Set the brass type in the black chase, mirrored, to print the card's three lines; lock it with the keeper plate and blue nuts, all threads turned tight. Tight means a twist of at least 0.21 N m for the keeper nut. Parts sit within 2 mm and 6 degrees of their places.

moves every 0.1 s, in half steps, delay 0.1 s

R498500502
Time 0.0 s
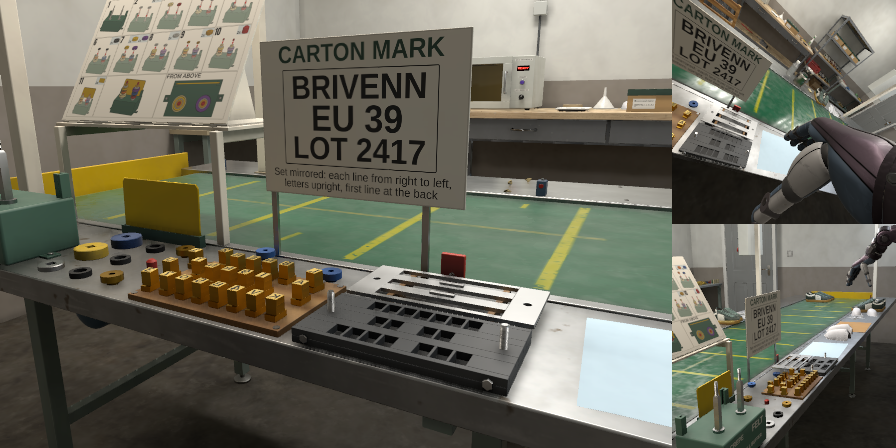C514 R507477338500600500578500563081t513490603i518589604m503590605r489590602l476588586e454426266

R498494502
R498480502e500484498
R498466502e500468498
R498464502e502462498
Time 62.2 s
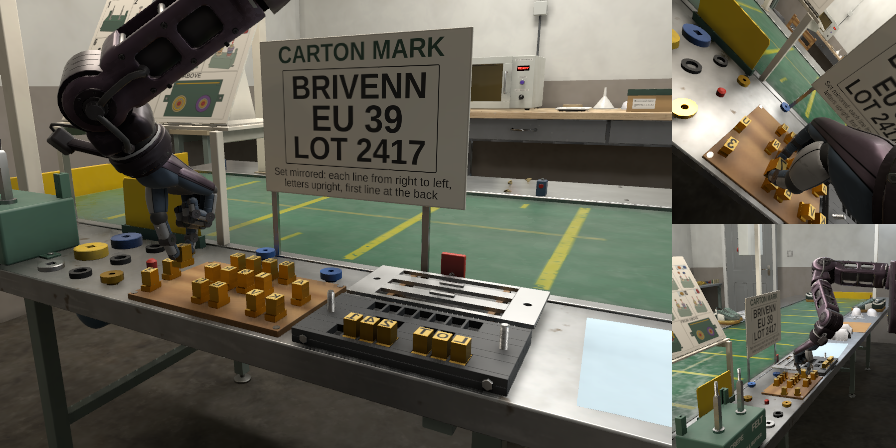C514 R457544401504600494550503586005t513527605i513551606m506537556r491535549l482534544e499459374

R596498440486500490500e553462463
R596500440486500490500
R596500442486500490500
R596500442486500490500
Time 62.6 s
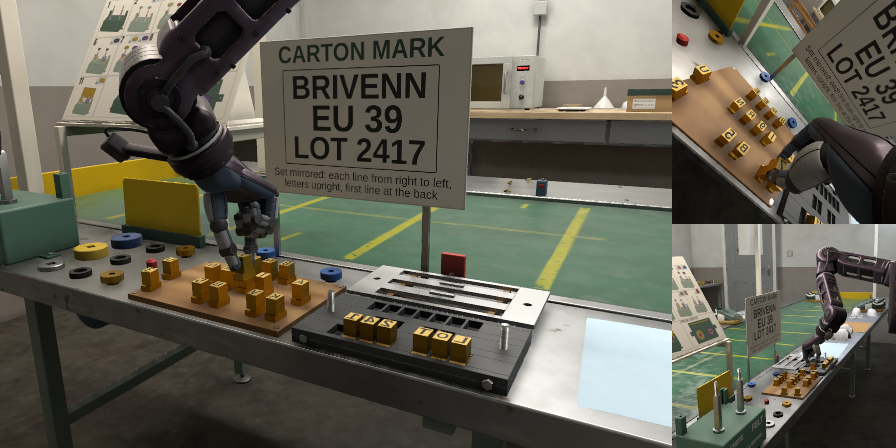C514 R475544390510598486550507586005t513527605i513551606m506537556r491535549l482534544e508454368

R589500444486500490500
R573508454488500492500
R553516465492500494500
R528512483
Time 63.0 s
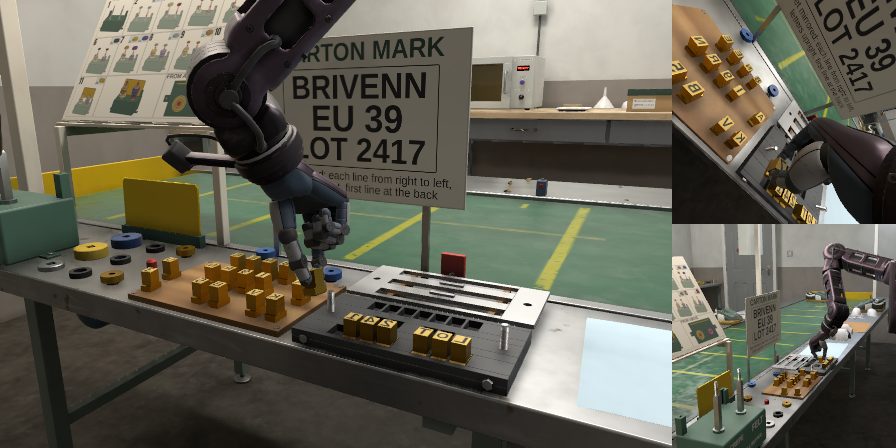C514 R495546378516596477551512585005t513527605i513551606m506537556r491535549l482534544e522451356

R508504494
Re494494504
hold
hold
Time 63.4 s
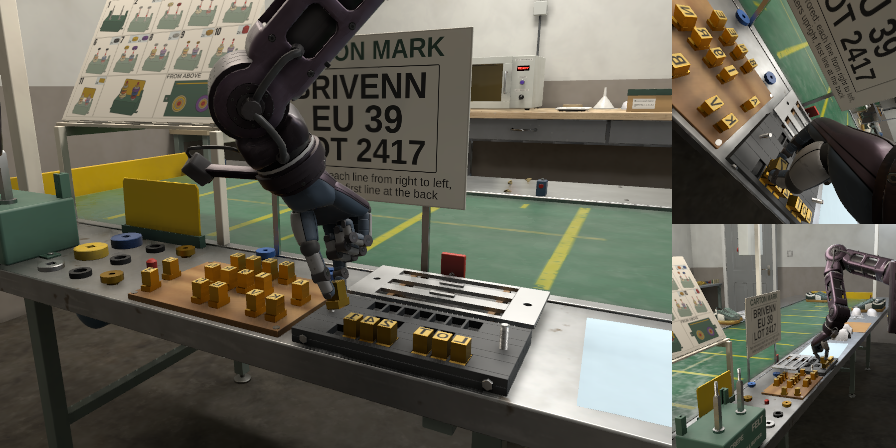C514 R498547376518595476551512585005t513527605i513551606m506537556r491535549l482534544e521451356

hold
R498516500498502498500
R498530502498502496500
R496530502
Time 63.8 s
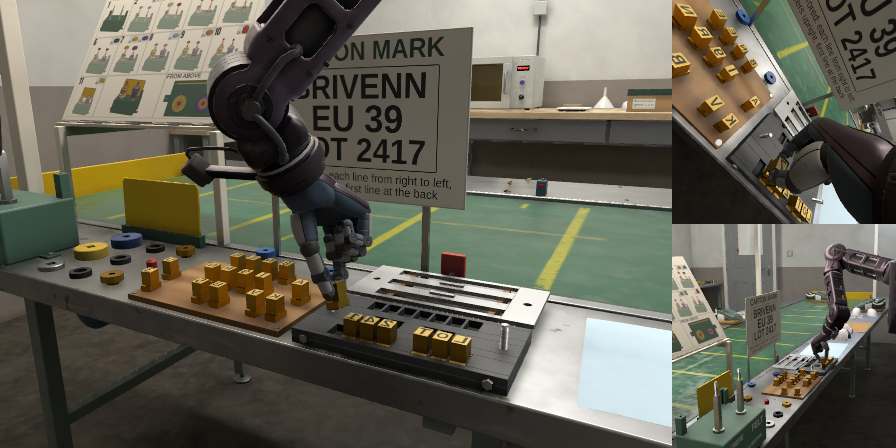C514 R498549376518595475552513585005t513527605i513551606m506537556r491535549l482534544e521454358

R496520500
R498510502
R498504504502500502500
R500502500514500508500
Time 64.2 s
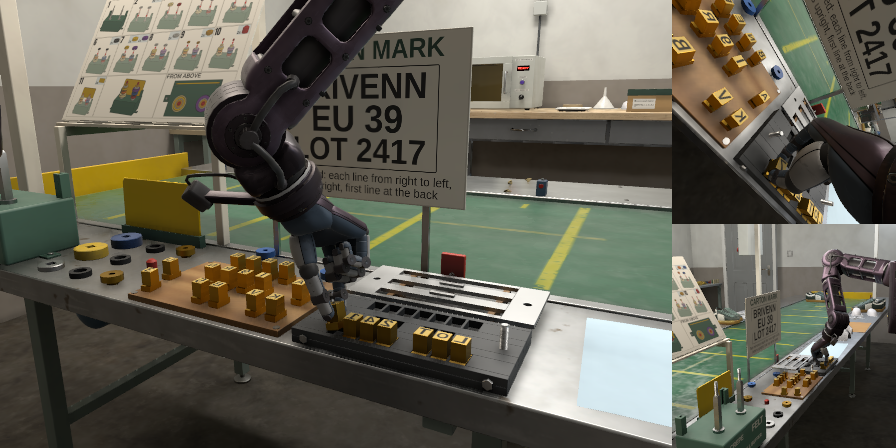C514 R498553377519595475552512585005t513527605i513551606m506537556r491535549l482534544e520457359

R502504492526500517500e553528449
R506508486533500523500e570544426
R506510488531500523500e568550418
R502506492522500515500
